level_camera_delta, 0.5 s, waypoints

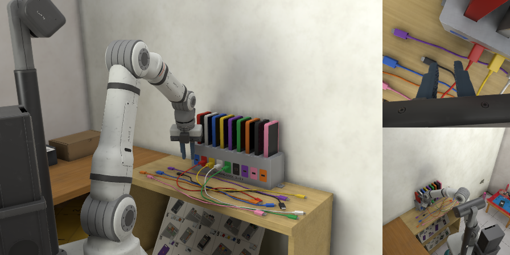R -26 453 1414, 4 97 24, 98 1 -18, 22. Camera 532, -1 24 97, 100 4 0

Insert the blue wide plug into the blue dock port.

R439513509501431500500
